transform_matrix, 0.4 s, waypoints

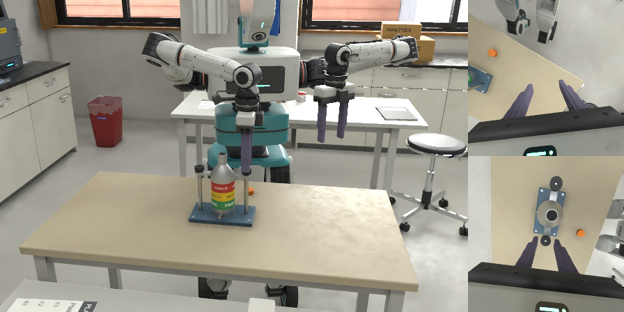R 491 -67 175, 0 0 -100, -98 21 0, 42. L 349 220 203, 0 0 -100, -42 91 0, 69. Base. Camera 1684 -201 693, -92 8 -38, 8 100 0
right matrix: -0.211 -0.978 -0.001 0.491 -0.978 0.211 -0.001 -0.067 0.002 0.000 -1.000 0.175; gripper: 0.042
left matrix: -0.908 -0.418 0.000 0.349 -0.418 0.908 0.003 0.220 -0.001 0.002 -1.000 0.203; gripper: 0.069
base: 0.000 0.000 0.000

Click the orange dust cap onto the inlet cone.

right matrix: 0.031 -1.000 0.002 0.446 -1.000 -0.031 -0.001 -0.059 0.001 -0.002 -1.000 0.204
left matrix: -0.908 -0.418 0.001 0.349 -0.418 0.908 0.003 0.220 -0.002 0.002 -1.000 0.203
